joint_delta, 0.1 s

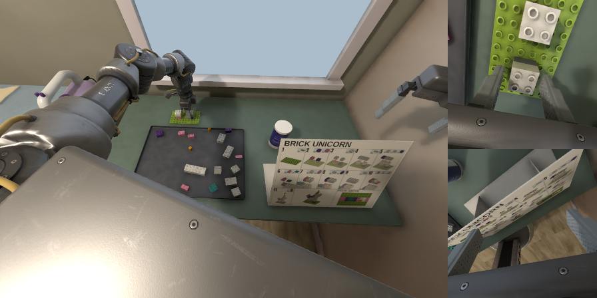R joints 130 30 -127 96 -72 32 150, 543 -287 387, 0 0 -100, 0 -100 0, 110. L joints 80 29 -120 41 -60 19 40, 626 444 42, 0 1 -100, 94 35 0, 47. Torso joints 764. Head 23 58. Camera 113 27 695, 48 20 -85, 39 -92 0

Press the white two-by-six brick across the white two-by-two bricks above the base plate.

R500500500501500500500500 L518515510534485485507500
